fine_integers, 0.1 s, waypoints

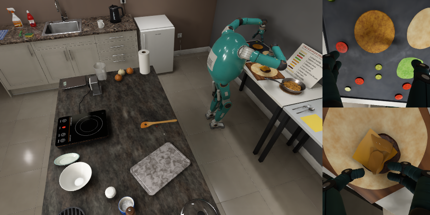R 385 -102 934, 0 1 -100, 79 -62 -1, 43, tips 0 -31 129, 12 29 131, -12 29 130. L 544 413 975, 0 0 -100, 22 -98 0, 126, tips 0 84 140, 12 -82 141, -12 -83 142. Base. Camera -1049 -1829 2151, 11 71 -69, 99 -16 0
38495,-10209,93374,-28189,-13673,-33,4250,0,-3077,12939,1151,2876,13086,-1151,2890,13049,54447,41312,97500,31210,3433,10,12610,0,8376,14046,1151,-8237,14135,-1152,-8257,14154,0,0,0

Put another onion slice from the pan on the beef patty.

41352,-17748,96374,-28171,-13649,7,4302,0,-3068,12941,1152,2867,13096,-1152,2902,13040,54399,41194,97525,31299,3461,-67,12610,0,8397,14033,1152,-8272,14118,-1151,-8292,14137,19,0,1
